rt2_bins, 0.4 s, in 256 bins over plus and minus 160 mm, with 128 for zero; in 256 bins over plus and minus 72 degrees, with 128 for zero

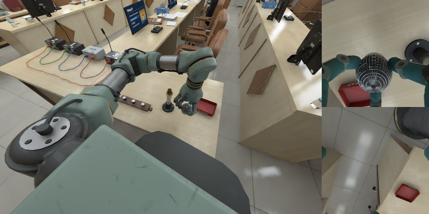R 380 -347 357, 0 0 -100, 0 100 0, 142, tips 0 -82 147, 71 41 147, -71 41 147. L 414 90 144, 0 0 -100, -34 94 0, 45, tips 0 29 146, 28 -15 146, -27 -15 146. Base. Head 31 54. Camera 88 36 572, 50 31 -81, 52 -86 0

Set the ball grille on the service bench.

0 128 128 128 128 128 128 0 128 128 128 128 128 128 128 128 128 124 117 69 129 128 125 201 128 128 128 128 128 128 128 128 128 128 128 128 128 128
